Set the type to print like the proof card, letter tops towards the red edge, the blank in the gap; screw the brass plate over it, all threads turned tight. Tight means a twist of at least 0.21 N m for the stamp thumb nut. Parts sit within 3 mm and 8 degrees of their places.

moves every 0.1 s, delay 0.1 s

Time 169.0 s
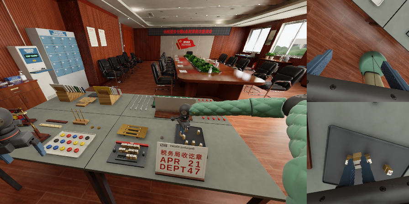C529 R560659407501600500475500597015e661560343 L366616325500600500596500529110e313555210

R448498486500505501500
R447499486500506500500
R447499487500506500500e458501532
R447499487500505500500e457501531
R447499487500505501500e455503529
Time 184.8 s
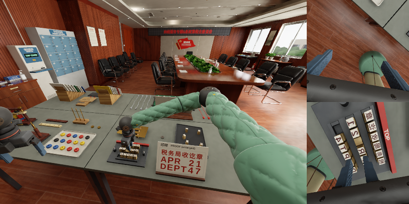C529 R466663376500600500525500597024e589566381 L367615325500600500596500529110e314554210

R555501519500513500500e546502488
R554497521500513500500e544497486 Le500502507
R554500519500513499500e542500485
R554497520500513500500e542498483 Le500496508
R555500519500513500500e542501481
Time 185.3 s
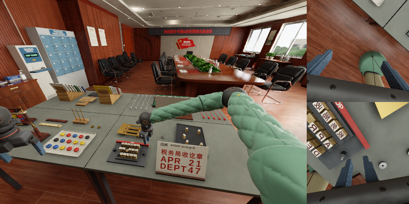C529 R495662387500600500548500588024e616563373 L366614325500600500596500529110e314554209

R555498520500513500500e540499480
R556500519500514499500e536501480
R555499520500514500500e535499479
R555499520500513500500
R555499520500513500500
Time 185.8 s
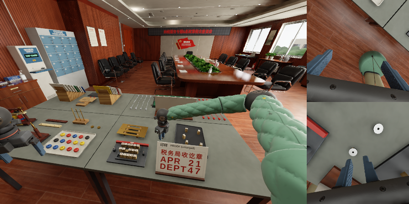C529 R525662399500600500570500571024e639563362 L366614325500600500596500529110e313555209

R555498520500513499500
R555499519500513499500e525499480
R555500519501513500500e523499480
R554502520501513500500e522502480
R550506518500512500500e517504484
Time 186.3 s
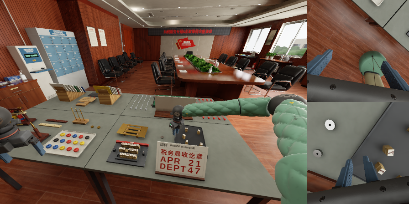C529 R554662410500600500585500553024e656562348 L366614325500600500596500529110e313555209

R544509516500511500500e511503489
R529511510500507500500e504504496
R514510505500503500500e498504502
R504506501e495504505
Re495502505
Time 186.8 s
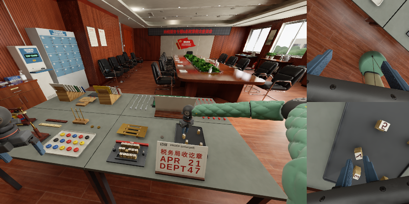C529 R572666417499600500592501539024e662564342 L366614325500600500596500529110e313555210

R500499499
hold
hold
hold
R499498499
hold
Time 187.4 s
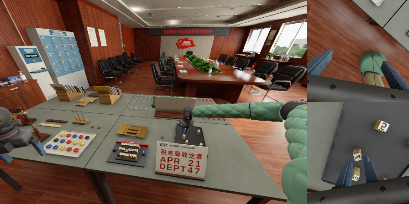C529 R573668417500600500592500539024e662565341 L366615325500600500596500529110e313555210

hold
hold
R500506499
R500513499
R501517499500501500500
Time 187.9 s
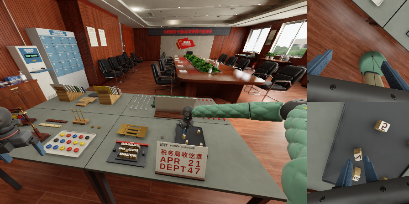C529 R572669417500600500592500539024e662565342 L366615325500600500596500529110e313555210

R501516499
R501511499
R500505499
R500500499
hold
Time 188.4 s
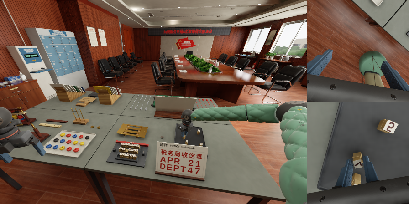C529 R572677417500600500592500538024e661568343 L366615325500600500596500529110e313555209

R501499499501500500476
hold
hold
hold
R500497499
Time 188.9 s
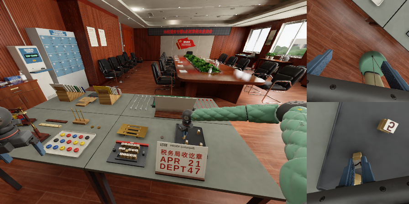C529 R572677417500600501592500538015e661568343 L366615325500600500596500529110e313555210

R500491499
R500482499
R500471499
R498463498499499500500e500488501
R485464493499496500500
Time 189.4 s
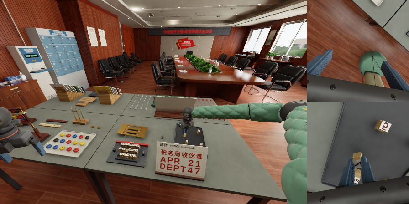C529 R572668417500600501592500538015e662566341 L366614325500600500596500529110e313555209

R469471488500493499500
R456481484500490499500
R450489482500488500500
R449495481500488500500e470497528
R449497481500488500500
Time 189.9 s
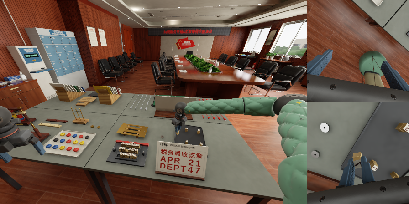C529 R553657410501600500585499552015e657561347 L366614325500600500596500529110e313554210

R448498481500488501500
R448500480500488501500
R449499481500488500500e462501528
R449499480500488500500e458500528
R449498480500488500500e456501527
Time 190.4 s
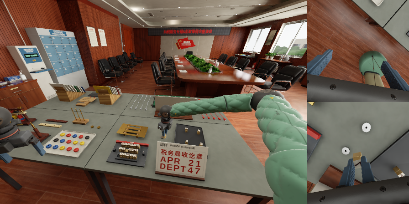C529 R526657400501600501572499570015e641561360 L366614325500600500596500529110e313555209

R449499481500488501500e456503525
R450499481500488501500e456504523
R450499481499488500500e452505523
R450499481500488500500e450504521 Le500499507
R449499481500487501500e448504520
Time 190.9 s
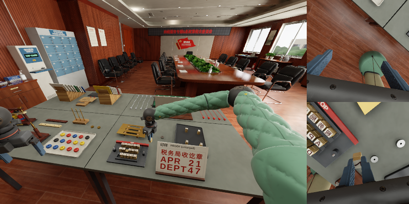C529 R501657391501600500556500583015e620561372 L366614325500600500596500529110e314555209

R449497481500488501500
R450499481500488500500
R449498481500488500500
R448500480500487501500
R450501481500488501500e444505509
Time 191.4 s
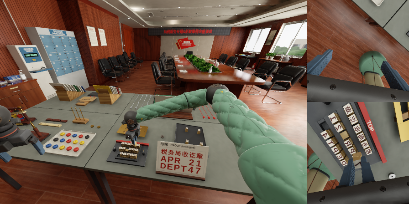C529 R471656381501600500534500594015e594562380 L366613325500600500596500529110e314554209

R450502481500488501500e443505507
R454504482500489500500e447510504
R462507485500491500500e456513502 Le500499507
R474508490501494501500
R487509494501496501500
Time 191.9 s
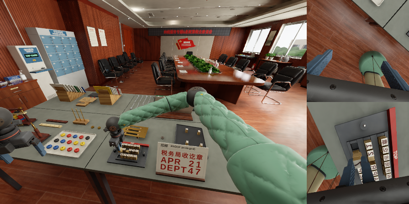C529 R448661372501600500515500599015e569566383 L367615325500600500596500529110e314553210

R496503498
hold
hold
hold
hold
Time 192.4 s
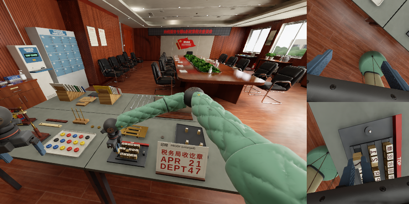C529 R445662371500600501513499599015e565567383 L367614325500600500596500529110e314554210

hold
R502499500
R503499500
hold
hold
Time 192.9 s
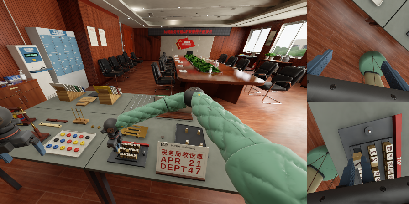C529 R446663371500600501513499599015e566567383 L367614325500600500596500529110e315554210

hold
R501509499
R501519499
R501522499
R501517499500500500500
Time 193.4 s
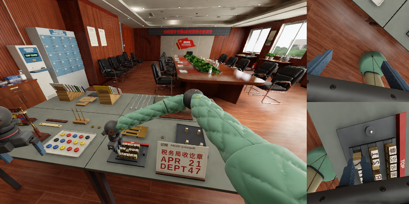C529 R446668371500600500513500599015e565570383 L367614325500600500596500529110e314554210

R501513499
R501509499
R501505499
R501503499500500500510
R501501499500500500509
